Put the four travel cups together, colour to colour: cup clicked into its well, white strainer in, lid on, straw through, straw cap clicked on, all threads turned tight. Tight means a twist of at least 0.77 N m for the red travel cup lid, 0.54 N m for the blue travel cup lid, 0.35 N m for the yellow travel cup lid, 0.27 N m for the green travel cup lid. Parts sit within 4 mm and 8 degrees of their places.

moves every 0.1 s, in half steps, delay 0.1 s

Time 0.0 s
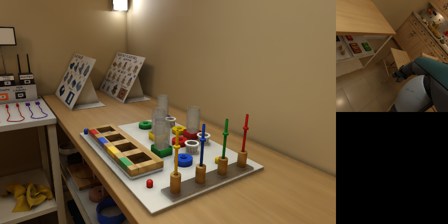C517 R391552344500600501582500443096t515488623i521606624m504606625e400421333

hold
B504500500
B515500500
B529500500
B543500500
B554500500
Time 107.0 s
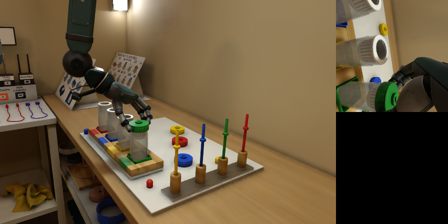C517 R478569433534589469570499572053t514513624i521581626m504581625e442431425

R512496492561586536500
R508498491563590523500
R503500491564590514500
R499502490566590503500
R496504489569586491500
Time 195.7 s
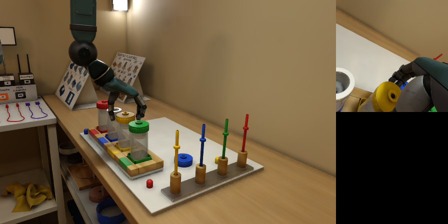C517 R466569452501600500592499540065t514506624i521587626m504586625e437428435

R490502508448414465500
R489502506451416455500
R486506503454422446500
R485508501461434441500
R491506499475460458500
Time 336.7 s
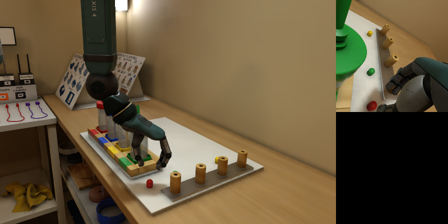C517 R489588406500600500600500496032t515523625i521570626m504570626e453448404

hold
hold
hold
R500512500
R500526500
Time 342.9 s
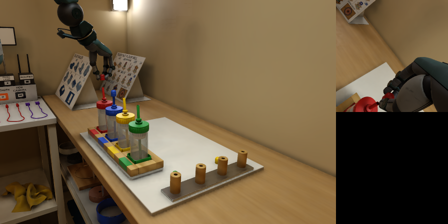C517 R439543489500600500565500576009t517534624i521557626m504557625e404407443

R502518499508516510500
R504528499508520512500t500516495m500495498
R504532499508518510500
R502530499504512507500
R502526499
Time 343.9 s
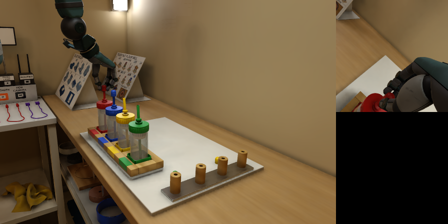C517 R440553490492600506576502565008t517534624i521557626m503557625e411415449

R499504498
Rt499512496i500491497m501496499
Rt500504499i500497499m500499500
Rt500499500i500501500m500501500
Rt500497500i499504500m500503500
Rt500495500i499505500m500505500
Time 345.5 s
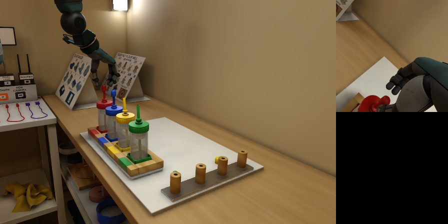C517 R442546489492600505576503565032t515523625i521570626m504570625e407410444

R564458470494512502500
R587502458490514501500
R595534449489516504500
R593544443491516503500
R588546436491516503500
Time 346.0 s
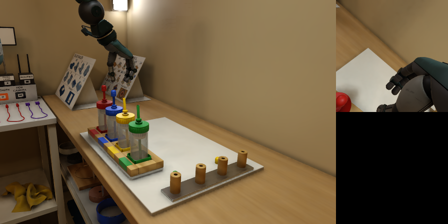C517 R462546479490599499584509554032t515523625i521570626m504570625e415411438

R586546431491516503500
R583546426491516503500
R579544423492516503500
R576544419492514503500
R572544414493514504500
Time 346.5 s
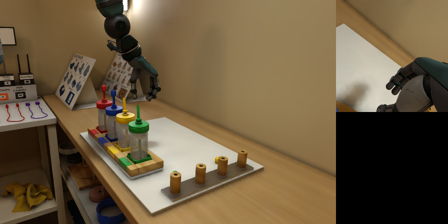C517 R482557461485599493590516541032t515523625i521570626m504570625e431421433

R567544412493514504500
R564542409494514506500
R559542406494514506500
R556542403496514506500
R551542402496514506500
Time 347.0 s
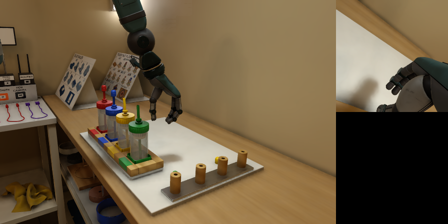C517 R498569438479597490593523528032t515523625i521570626m504570625e444433423

R545546402496512506500
R534560414497510503500
R526572432497508503500
R516566459499506503500
R506550481
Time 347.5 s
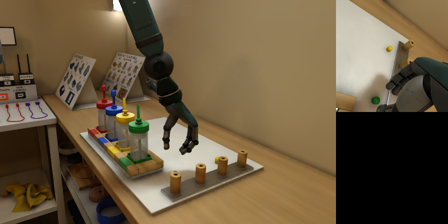C517 R507584420473596489594529518032t515523625i521570626m504570625e453448413

R501526496
R499508498
hold
hold
R500500500
hold
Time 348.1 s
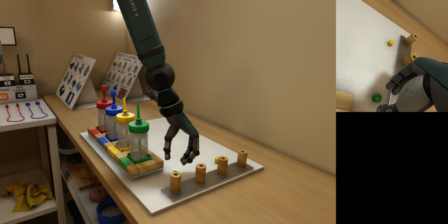C517 R507588419473596489594528518032t515523625i521570626m504570625e454451413

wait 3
R500512500
R500526500
R500540500
R500548500
R500540500
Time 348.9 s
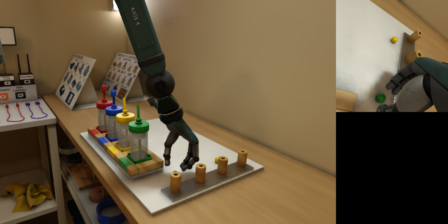C517 R507595419473596489594528518032t515523625i521570626m504570625e456457413

R500528500
R500514500
hold
hold
Rt500506500i500493500m500495500
hold
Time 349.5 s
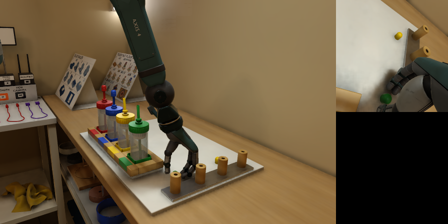C517 R507599419474596489594528518032t515523625i521570626m504570625e457460413

Rt500506500i500493500m500495500
Rt500505500i500493500m500495500
Rt500504500i500493500m500495500
Rt500505500i500493499m500495500
Rt499500500i500498499m500495500
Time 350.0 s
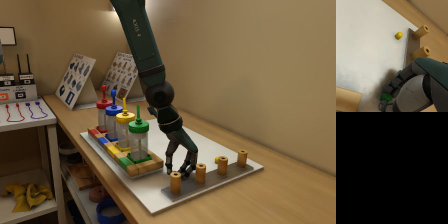C517 R507599419473596489594528518015t515531625i521559626m504561625e457460413

Rm500495500
Rt500500499m500495500
Rt501510498i500495499m500499499
Rt501515496i500492498m500499498
hold
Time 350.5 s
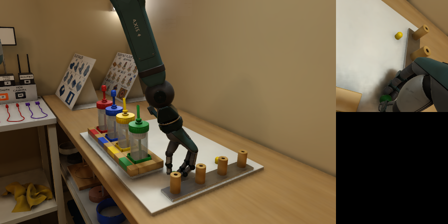C517 R507599419473596489594528518012t515531625i521557625m504558626e457460413

R500498500t501513496i499492497m500496498
R502480499
R500456500t502512497
R500424500
R496402501
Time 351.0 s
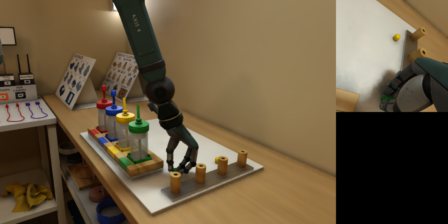C517 R507593419474596489594528518010t515533625i521557625m504558625e455453413

R488390508499498498500t502513496i500491497
R477390514501498497500t502515495m500495498
R463394521501498496500t502516495i499489496
R451402529503498495500t502516495
R438412534504498492500
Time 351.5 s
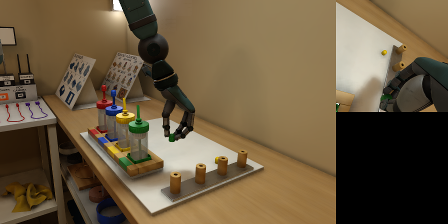C517 R501565422477597490595525520009t515533624i521557626m504558625e442428414

R428420537504498492500
R424424536504496492500
R425430534504496492500
R439446527504496492500
R458464519
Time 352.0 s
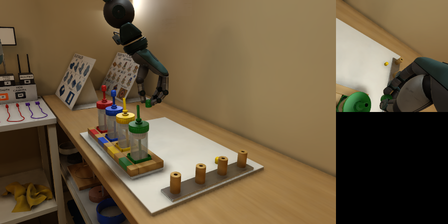C517 R483545430485599493596516523009t515533624i521557626m504558625e422410416

R480482511502500499500
hold
hold
hold
R501510502503506508500
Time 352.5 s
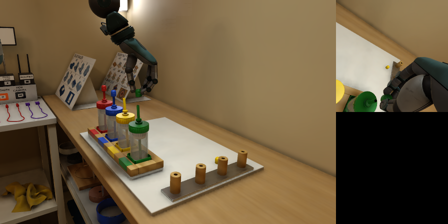C517 R479542432487599494596514524009t515533624i521557626m504558625e419407417

R501520504504512513500
R503528503503514516500
R503532503503512514500
R503530501
R500524500
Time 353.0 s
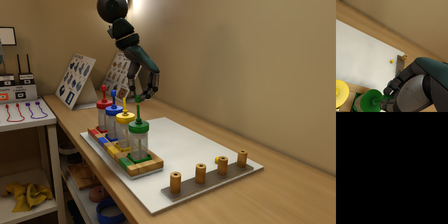C517 R479548433476597498596524515009t515533624i521557626m504558625e426412418

R501522497
R503520497500502500500
R503512497
hold
hold
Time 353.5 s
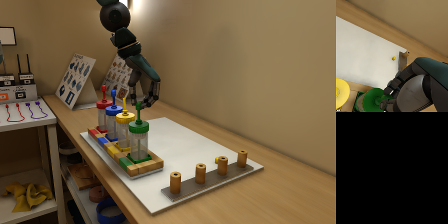C517 R480552432475597498596525515009t515533624i521557625m504558625e428414418

Rt502512496i500491496m501496498
Rt501504499i500497499m500499499
Rt500499500i500501500m500501500
Rt500498500i499504500m500504500
Rt500496500i499506500m500506500
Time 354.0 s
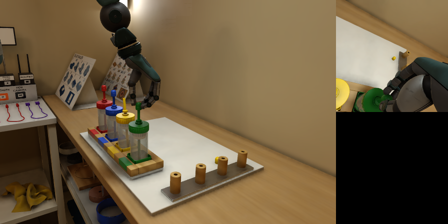C517 R480552432475597498596525515013t515530625i521558625m504559625e429414418

Rt500490500i500514500m500512501
Rm500509501
R500500500t500496500i500507500m500505500
Ri500501500
Rt501502500
R500496500
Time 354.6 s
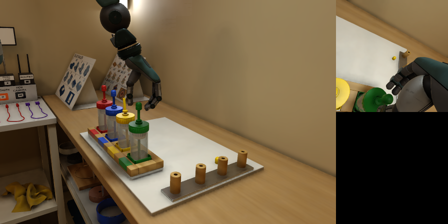C517 R480552432475597498596525515032t515523625i521570625m504570625e429415418

R500480500
R504466501
R527462504501500496500
R554474509500498494500
R574508513501498491500
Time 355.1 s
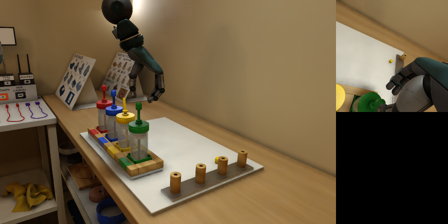C517 R485546433478598499596522515031t515524625i521570625m504570625e426412418

R583544514501498491500
R587562513501498489500
R589564512501498489500
R587564513502498489500
R587564513502500489500
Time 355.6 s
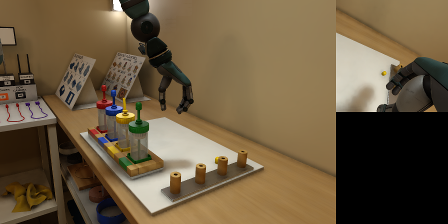C517 R508560437486599499598514517031t515524625i521570625m504570625e442429421

R589564512502500487500
R589564512500498487500
R588564510500498487500
R586564511500498487500
R584566510501500489500
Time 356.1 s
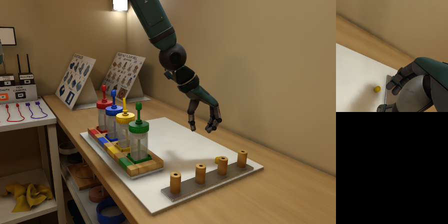C517 R531576441495600499598505518031t515524625i521570625m504570625e453452423

R575566509501500489500
R548558505
R522544501
R506524500501500496500
hold
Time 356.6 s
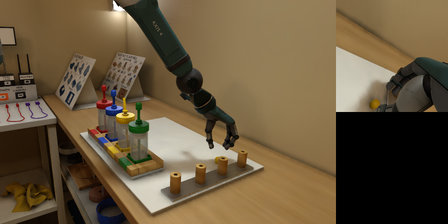C517 R542589442499600500598501518031t515524625i521570625m504570625e457469423

R500502500
hold
R500502500
R500512500
R500524500
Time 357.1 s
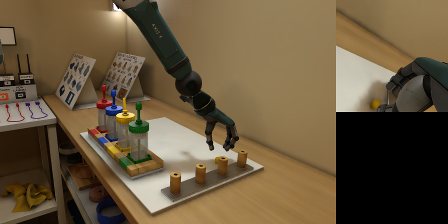C517 R542590442500600500598500518031t515524625i521570625m504570625e458470423

R501540502
R501548502
R500542500
R500528500
R500514500
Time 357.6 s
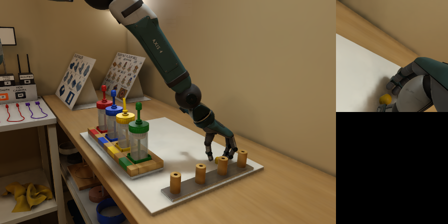C517 R542600443500600500598500518031t515524625i521570625m504570625e458480423

hold
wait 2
Rt500506500i500495500m500495500
hold
Rt500506500i500495500m500495500
Rt500505500i500495500m500495500
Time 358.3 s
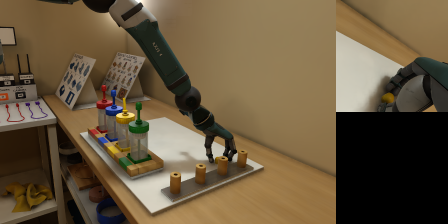C517 R542600443500600500598500518022t515529625i521566625m504566625e458480423

Rt500505500i500495500m500495500
Rt500505500i500495500m500495500
Rt500505500i500495500m500495500
Rt500502499i500499500m501500500
Rt500508497i500496498m501499499
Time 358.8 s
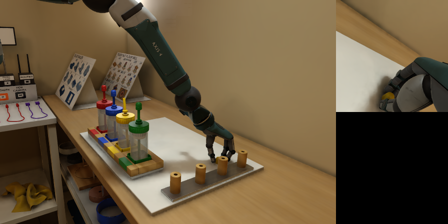C517 R542600443500600500598500518012t516533625i521560626m504560626e458480423

Rt501514495i500492497m500497498
Rt501517494i500490496m500494497
Rt501515495
R500490500t501510497i499493498m500496498
R500472500
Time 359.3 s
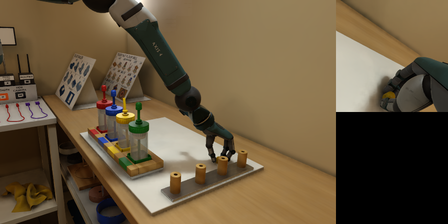C517 R542600443500600500598500518009t516536624i522559625m504560625e458480423

R485452505500498500500
R456438515500496500500
R432434523501494502500
R418438526501492502500t500511497i499493498m501496499
R412442526501492502500t501512496i499492497m501495498
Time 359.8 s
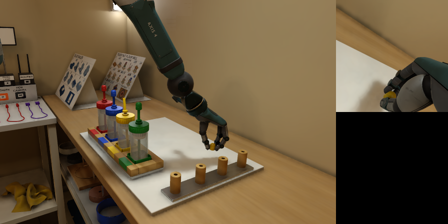C517 R532586446500600500598500521009t516536624i521559625m503560625e455459426

R409444524501492502500t501514495i499491496m501494498
R408442523501492502500
R408442521499492503500i500491497
R409442518499492503500
R408442516500492500500
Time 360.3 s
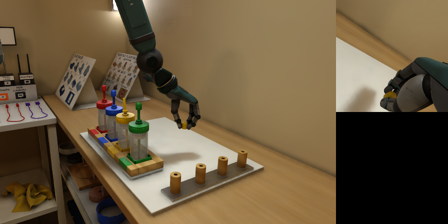C517 R509571451500600500596500528008t516537624i521559625m504560625e445437429

R408442514500492500500
R407442512501492502500
R408442508499492503500
R407442506499492503500
R408442504499492503500
